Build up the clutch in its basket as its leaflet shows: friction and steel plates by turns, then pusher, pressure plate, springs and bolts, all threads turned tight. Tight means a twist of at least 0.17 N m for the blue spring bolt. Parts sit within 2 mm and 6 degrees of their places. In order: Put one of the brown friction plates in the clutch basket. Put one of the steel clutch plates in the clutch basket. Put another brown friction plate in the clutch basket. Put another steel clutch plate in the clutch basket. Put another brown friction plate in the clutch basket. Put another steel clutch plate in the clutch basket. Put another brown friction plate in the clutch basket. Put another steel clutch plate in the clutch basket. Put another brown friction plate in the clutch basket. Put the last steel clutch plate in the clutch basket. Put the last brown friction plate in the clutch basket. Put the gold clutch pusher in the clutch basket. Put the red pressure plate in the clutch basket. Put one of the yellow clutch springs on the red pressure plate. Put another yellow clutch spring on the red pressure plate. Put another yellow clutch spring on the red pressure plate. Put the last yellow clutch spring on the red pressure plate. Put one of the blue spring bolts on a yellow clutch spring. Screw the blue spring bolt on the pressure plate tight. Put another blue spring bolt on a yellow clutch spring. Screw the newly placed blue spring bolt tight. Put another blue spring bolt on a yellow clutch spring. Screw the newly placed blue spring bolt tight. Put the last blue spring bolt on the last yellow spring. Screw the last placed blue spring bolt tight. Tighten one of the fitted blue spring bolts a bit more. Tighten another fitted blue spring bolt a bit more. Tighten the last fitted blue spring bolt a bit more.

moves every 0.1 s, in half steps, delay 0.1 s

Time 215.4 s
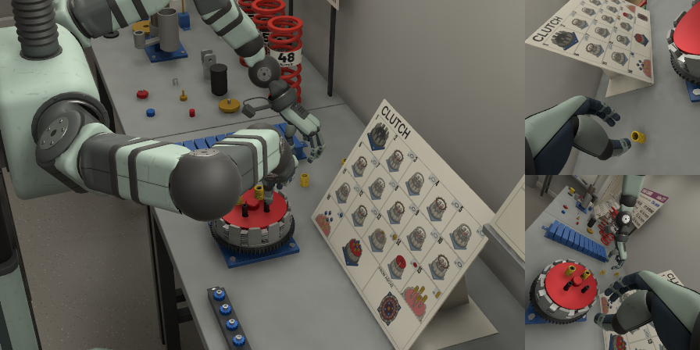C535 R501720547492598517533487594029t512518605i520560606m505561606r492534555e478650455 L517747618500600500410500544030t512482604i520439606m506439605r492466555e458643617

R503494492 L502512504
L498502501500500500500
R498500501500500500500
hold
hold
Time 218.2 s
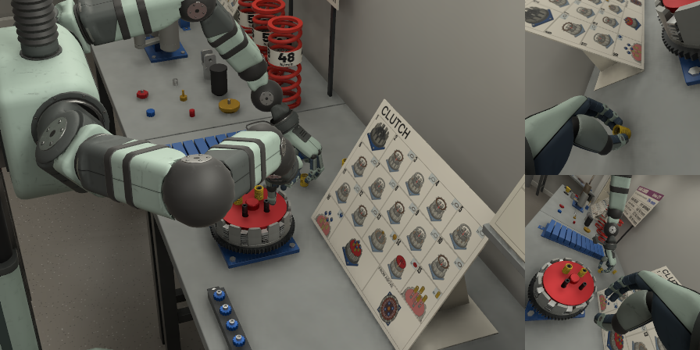C535 R502719546491598517534487593029t512518605i520560606m505561606r492534555e475651452 L518761618500600500410500544012t513474604i520451605m505448605r492466554e461655619

Li499507498m500508497r500500498
L496496502r500500498
L496482502i499506498r500500498
L497464499t500487496r500500498
L494448492
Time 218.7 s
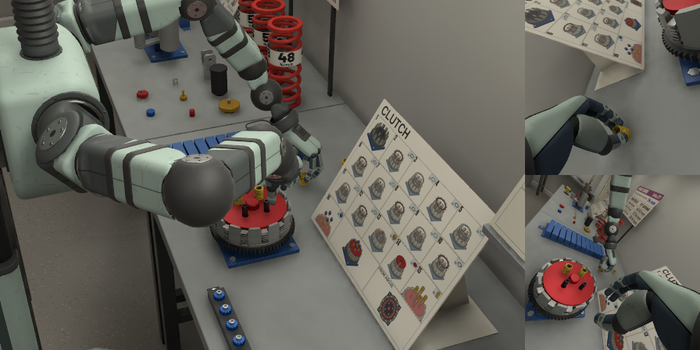C535 R502719546491598517534487593029t512518605i520560606m505561606r492534555e475651452 L518759618500600500410500544011t513474604i520452605m505449605r492466551e461654619

L489440481r500500498
L481434460500498500500e482436473
L471434443e475428472
L465440428r500499499e470430480
L464446422e467438488
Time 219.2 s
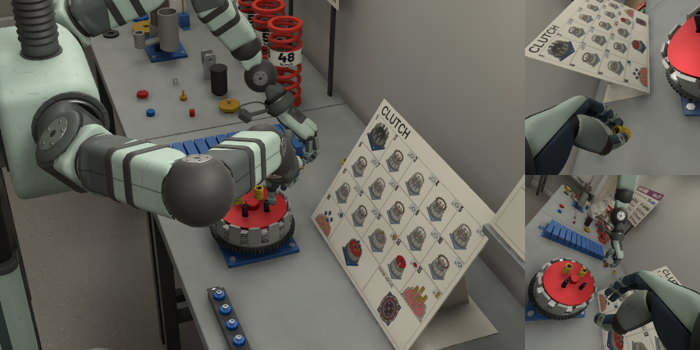C535 R502719546491598517534487593029t512518605i520560606m505561606r492534555e475651452 L514743609500600500410501543010t513473604i520452605m505449605r492466549e456637613

L462452418e468448486
L461460415e472456480
L459464411i499504499r500499499e474464481
L459470411e479474481
L461484415e489488481
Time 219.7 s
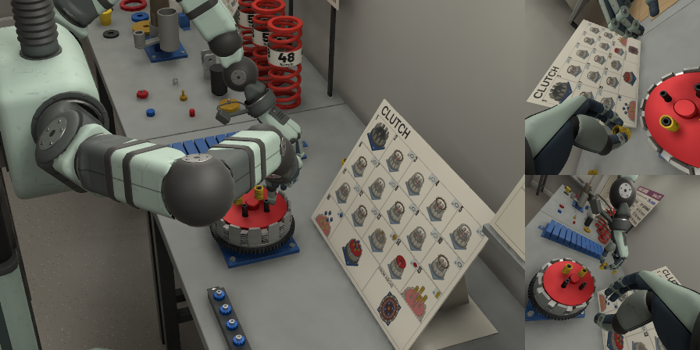C535 R502719546491598517534487593029t512518605i520560606m505561606r492534555e476651452 L504731585500600500410500543011t513473604i520452605m505449605r492465548e447623608

L465500424e503504488
L475512443e515516500
L483518466e518522507
L492512486e513516505
hold
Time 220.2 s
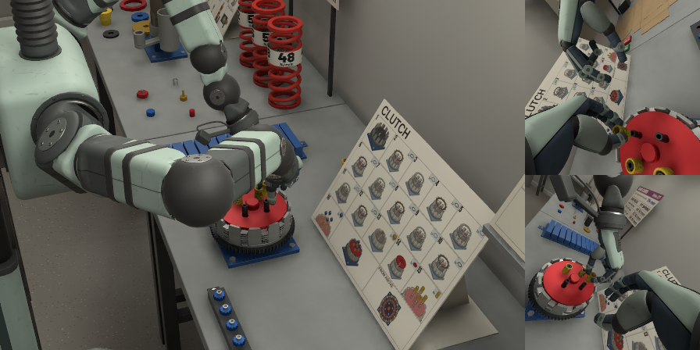C535 R502719546491598517534487593029t512518605i520560606m505561606r492534555e476651453 L497731567500600500410500543011t513473604i520452605m505449605r492464547e448623606

L496498500
L496498500
hold
hold
L501514502
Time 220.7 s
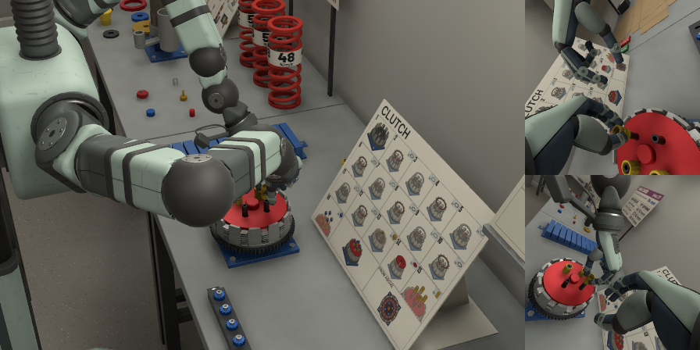C535 R502719546491598517534487593029t512518605i520560606m505561606r492534555e476651453 L496731566500600500410500543011t513473604i520452605m505449605r492464547e448624606

L503528501
L500532500e522534510
L498530501t500490497m500506497r500499500e523536523
L497520503t500497499i500501499m500502499r500499500e516526517
L498508501t500501500i500499500m500499500r500501500
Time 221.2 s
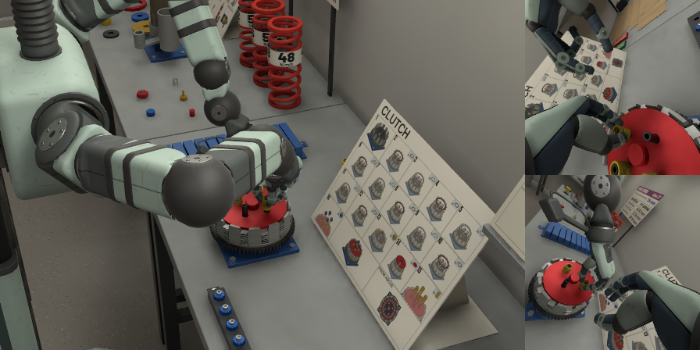C535 R502719546491598517534487593029t512518605i520560606m505561606r492534555e476651453 L497739566500600500410500543011t513473604i520452605m505448605r492464547e453630608

Lr500501500
Li500499500m500499500
Lt500501500i500499500m500499500
Lt500503500i500497500m500497500
Lt500506500i500492500m500494500r500501502
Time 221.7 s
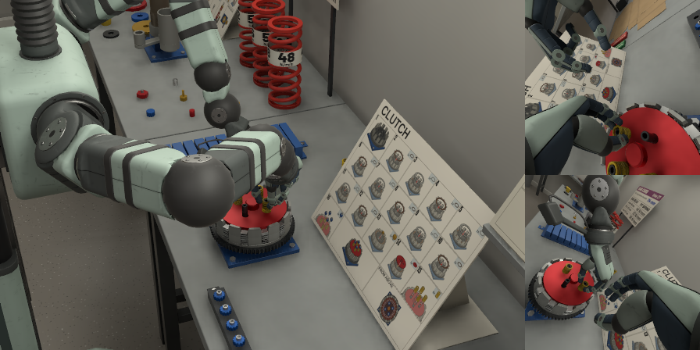C535 R502719546491598517534487593029t512518605i520560606m505561606r492534555e476651453 L497739566500600500410500543016t512477604i520450605m505446605r492465547e453632608

Li500492500m500495500r500501504
L496496502t500503500r500501505
L496482502500496500500t501500500r500501505
L500468504500492500500t501500500i500498500m500499500r500500504
L511462521500488500500t500501500i500498500m500498500r500500503
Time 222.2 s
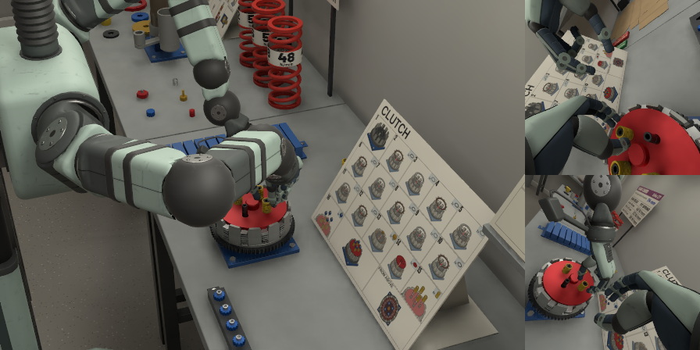C535 R502719546491598517534487593029t512518605i520560606m505561606r492534555e476651453 L497737566500600500409500542027t513481604i520442605m505441606r492466553e453630608

L525464544500484500500i500498500
L541478565500484500500
L551494578500486500500
L554504584500486500500
L554508584500484500500
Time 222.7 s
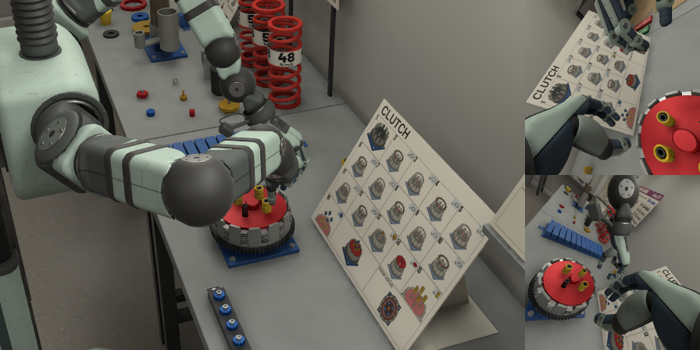C535 R502719546491598517534487593029t512518605i520560606m505561606r492534555e476651453 L507731582500600500404500528030t513482604i520440605m505439606r492466555e450627615

L554510584499482498500
L554514584499482498500
L553514582500482500500
L553514582500484500500
L553516582502482499500
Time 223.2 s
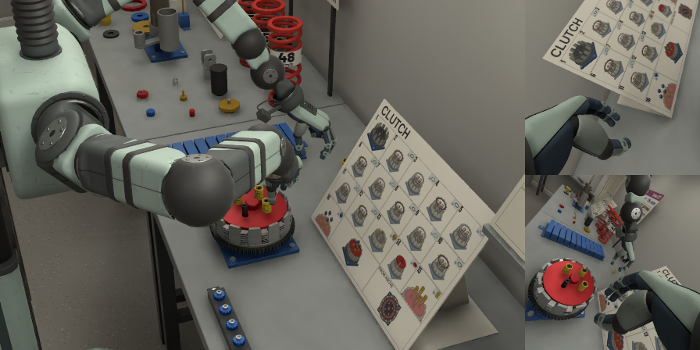C535 R502719546491598517534487593029t512518605i520560606m505561606r492534555e476651452 L525736607500600499401500511030t513482604i520440605m505439606r492466555e453637626

L553520582502482499500
L552522580499484498500
L551526578499486498500
L543530569500488500500
L534534553500488500500
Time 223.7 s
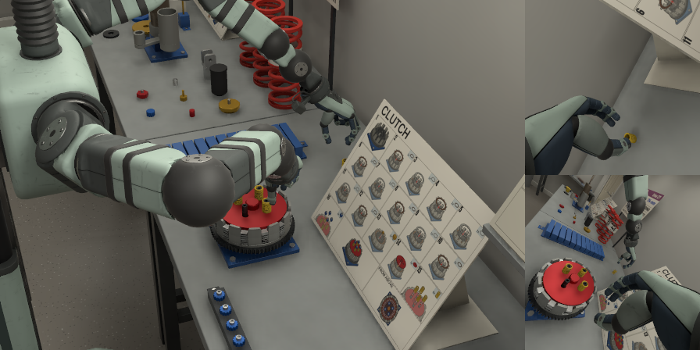C535 R502719546491598517534487593029t512518605i520560606m505561606r492534555e475651452 L538742627500600500400500497030t513482604i520440605m505439606r492466555e456649629

L521534534501492497500
L509530516
L501516506
hold
L498498501
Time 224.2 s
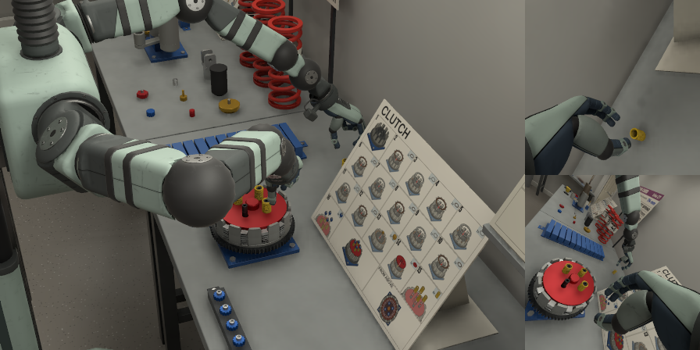C535 R502719546491598517534487593029t512518605i520560606m505561606r492534555e475651452 L542750634500600500400500492030t513482604i520440605m505439606r492466555e459661629

hold
L497502499
L497512497
L496524495
L496532495
L497534497
